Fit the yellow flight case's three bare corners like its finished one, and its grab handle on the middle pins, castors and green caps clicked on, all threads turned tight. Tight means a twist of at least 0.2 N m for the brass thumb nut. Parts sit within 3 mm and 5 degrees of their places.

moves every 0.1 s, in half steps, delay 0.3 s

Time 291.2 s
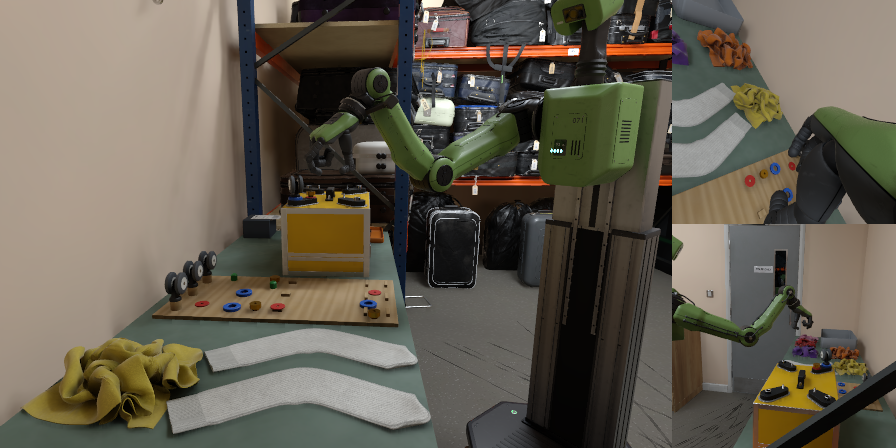C512 R498522470496600506415500447027t516518606i516576607m506544574r490541566e561524512

R499500504
hold
hold
hold
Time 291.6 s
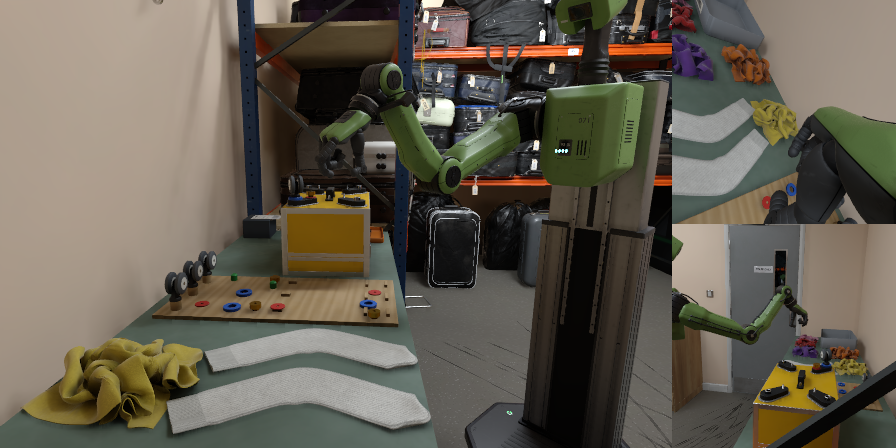C512 R503522457496600505419500441027t516518606i516576607m506544574r490541566e563524504

R500500500500500500500
R500508500e500508500
R500522500e500522500
R500536500e500536500
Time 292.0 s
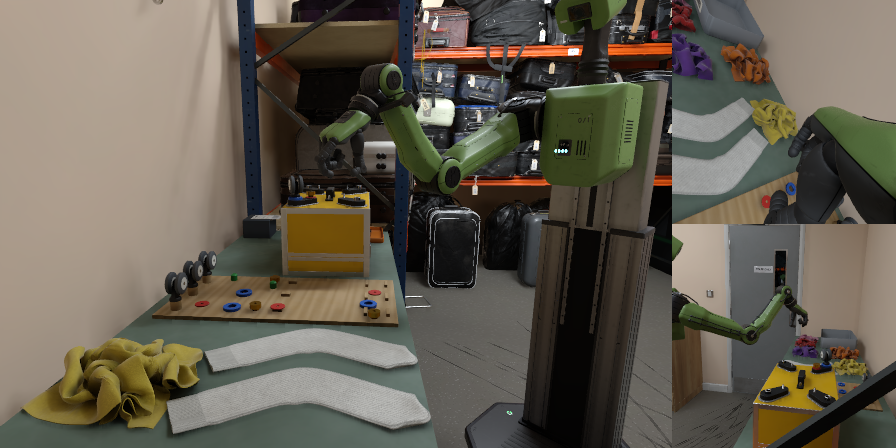C512 R502522458496600505419500441027t516518606i516576607m506544574r490541566e563524505

R500540500e500540500
R500534500e500536500
R500520500e500522500
hold
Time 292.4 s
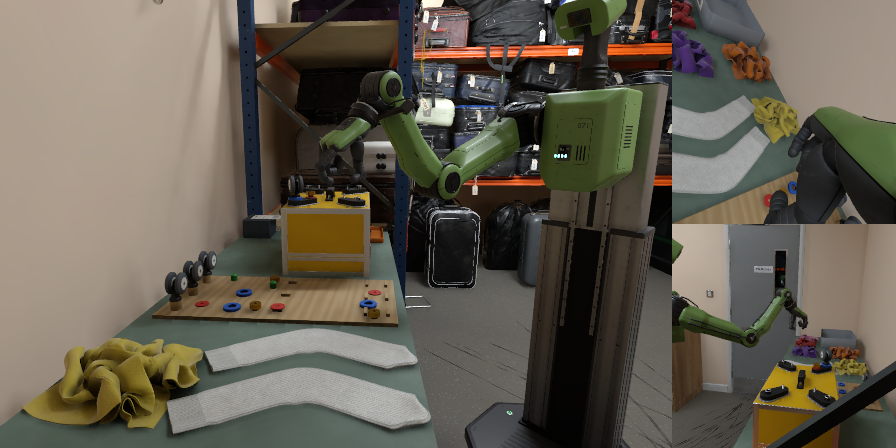C512 R502527458496600505419500441027t516518606i516576607m506544574r490541566e563529505

hold
hold
hold
R501514506500502500500
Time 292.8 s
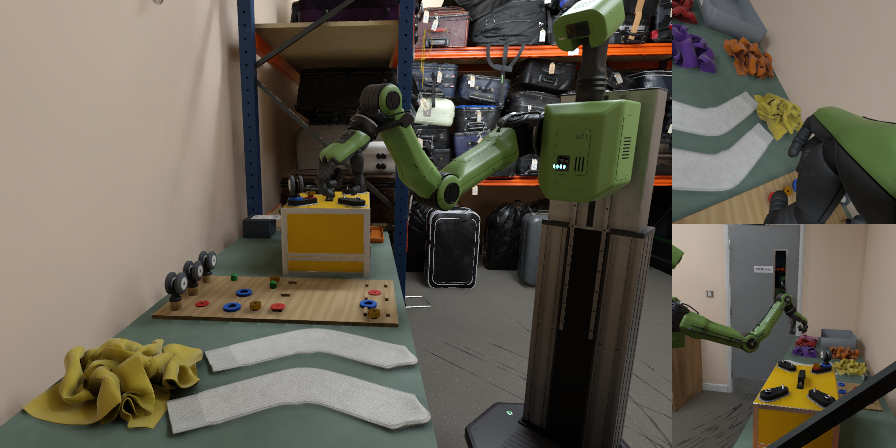C512 R502532458496600505419500441027t516518606i516576607m506544574r490541566e563534505

R502530514498506498500
R504554527498512498500
R508576540496518497500
R515588549496520497500
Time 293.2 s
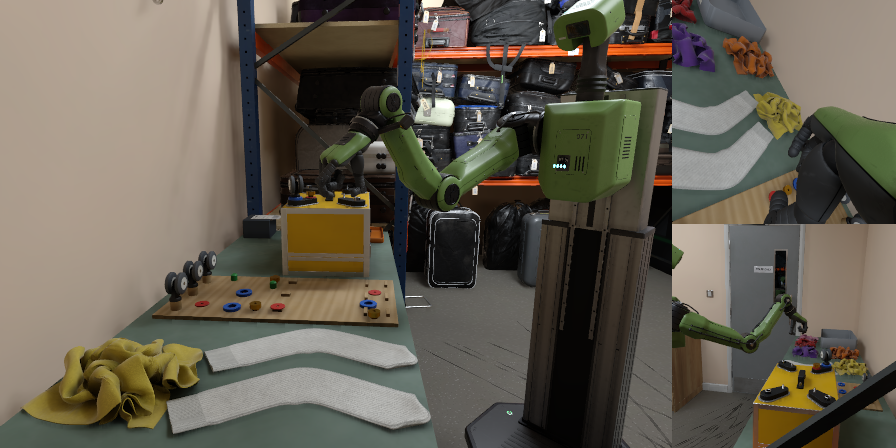C512 R502534459496600505418500442027t516518606i516576607m506544574r490541566e563535505

R519588553498520498500
R524588556498520498500
R530586559498520498500
R536582562498518498500
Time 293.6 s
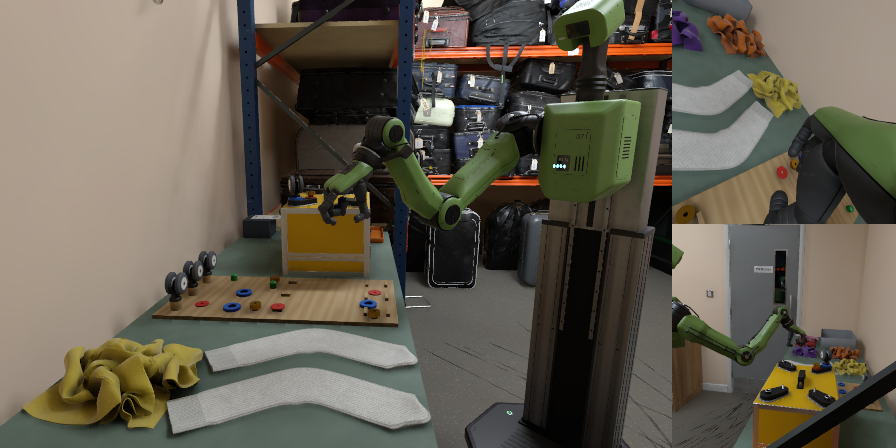C512 R505550468498600503412500453027t516518606i516576607m506544574r490541566e567548513

R541578565498518500500
R547572563498516500500
R550566562498516500500
R543558549498512500500
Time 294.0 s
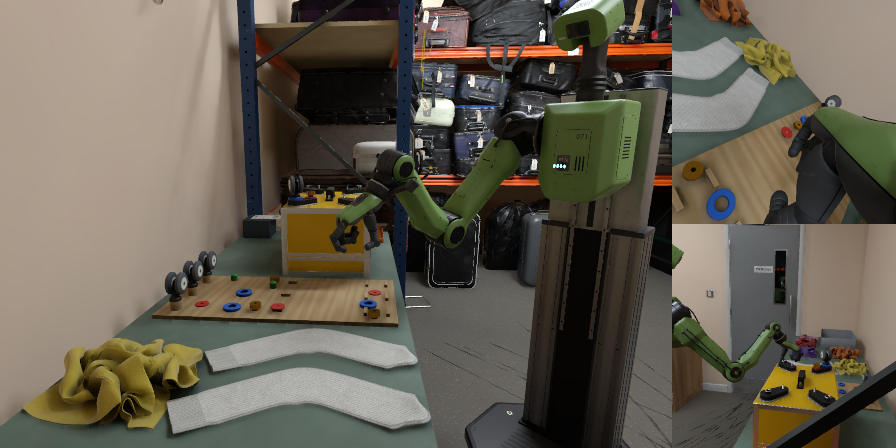C512 R512569481500600502406500467027t516518606i516576607m506544574r490541566e575564527

R531550535500508500500
R518534519
R507520507
R502510500500500500500
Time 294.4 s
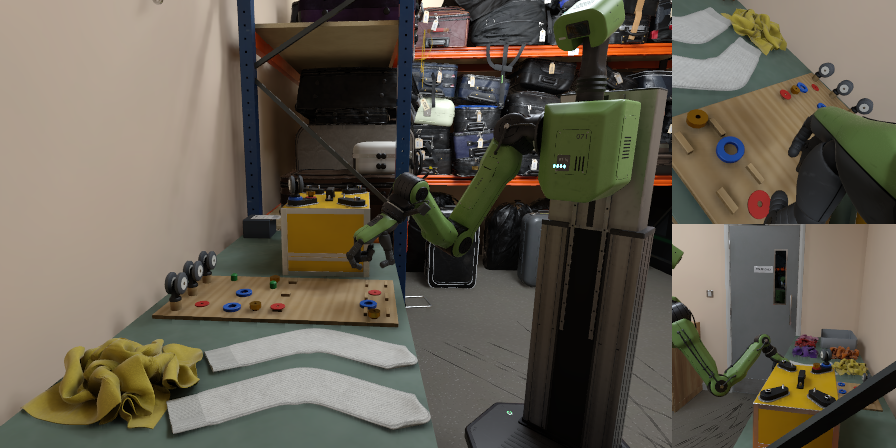C512 R522582493499600500403499476027t516518606i516576607m506544574r490541566e586574543

hold
hold
hold
hold
